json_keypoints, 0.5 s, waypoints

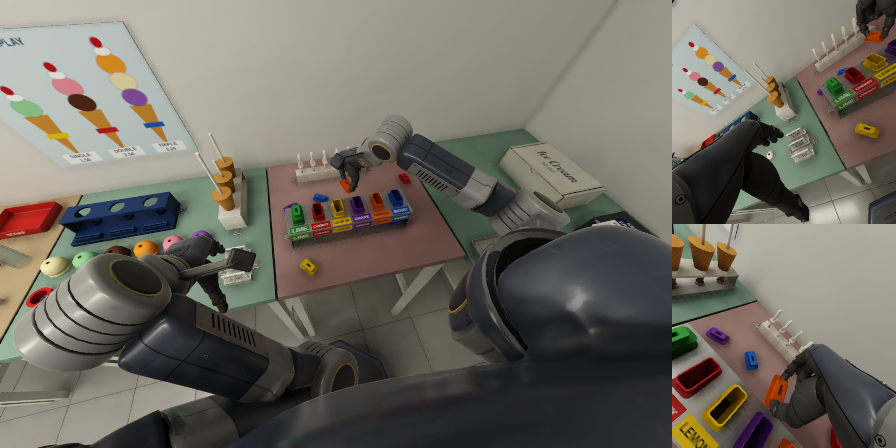R 535 -230 954, 1 3 -100, 99 12 1, 19, tips 15 22 124, 15 67 125, 7 45 63, -10 42 56, -22 41 51. L 327 117 1025, 0 0 -100, -100 0 0, 96, tips 15 12 123, 21 -106 124, 4 -106 125, -13 -107 122, -28 -104 102. Base. Camera 100 -28 1421, 54 -20 -82, -36 -93 0
{"right": {"points": [534.0, -232.6, 1074.0, 516.0, -231.8, 953.7, 554.6, -227.2, 954.3], "thumb": [15.0, 22.4, 124.1], "index": [14.7, 67.4, 125.0], "middle": [6.8, 45.1, 63.3], "ring": [-10.2, 41.7, 56.2], "little": [-21.8, 41.4, 51.1]}, "left": {"points": [327.4, 117.0, 1144.7, 269.1, 117.1, 1024.9, 385.1, 117.1, 1024.6], "thumb": [15.0, 12.0, 123.1], "index": [21.1, -105.7, 124.2], "middle": [4.0, -106.2, 125.3], "ring": [-12.6, -106.9, 121.5], "little": [-28.2, -104.4, 102.2]}, "base": [0.0, 0.0, 0.000]}

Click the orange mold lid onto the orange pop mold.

{"right": {"points": [471.6, -304.9, 1080.0, 461.0, -299.0, 960.0, 484.6, -302.1, 960.1], "thumb": [17.1, 45.3, 118.0], "index": [18.0, 45.7, 118.1], "middle": [6.8, 45.1, 62.2], "ring": [-10.4, 42.9, 56.0], "little": [-21.4, 41.5, 50.9]}, "left": {"points": [327.4, 117.0, 1144.7, 269.1, 117.2, 1024.9, 385.1, 117.3, 1024.5]}}
